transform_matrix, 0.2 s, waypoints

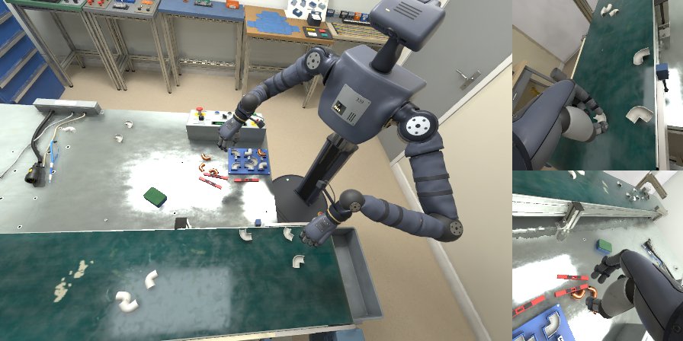R 498 -253 252, 0 0 -100, 100 0 0, 30, tips 15 24 124, 24 70 125, 6 69 125, -10 40 66, -22 39 59. L 502 246 252, 0 0 -100, -100 0 0, 4, tips 15 -33 125, 15 -60 126, 6 -44 74, -10 -40 66, -21 -39 59. Base. Camera 869 259 1011, -43 -37 -83, -78 62 13
right matrix: 0.001 1.000 0.000 0.498 1.000 -0.001 -0.005 -0.253 -0.005 0.000 -1.000 0.252; gripper: 0.030; thumb: 0.015 0.024 0.124; index: 0.024 0.070 0.125; middle: 0.006 0.069 0.125; ring: -0.010 0.040 0.066; little: -0.022 0.039 0.059
left matrix: -0.003 -1.000 0.002 0.502 -1.000 0.003 -0.002 0.246 0.002 -0.002 -1.000 0.252; gripper: 0.004; thumb: 0.015 -0.033 0.125; index: 0.015 -0.060 0.126; middle: 0.006 -0.044 0.074; ring: -0.010 -0.040 0.066; little: -0.021 -0.039 0.059
base: 0.000 0.000 0.000

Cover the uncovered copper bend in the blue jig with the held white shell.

right matrix: 0.001 1.000 0.001 0.498 1.000 0.000 -0.004 -0.254 -0.004 0.001 -1.000 0.252; gripper: 0.031; middle: 0.006 0.070 0.125; little: -0.021 0.039 0.059
left matrix: -0.006 -1.000 0.003 0.503 -1.000 0.006 -0.002 0.245 0.002 -0.003 -1.000 0.252; index: 0.015 -0.061 0.126
base: 0.000 0.000 -0.107
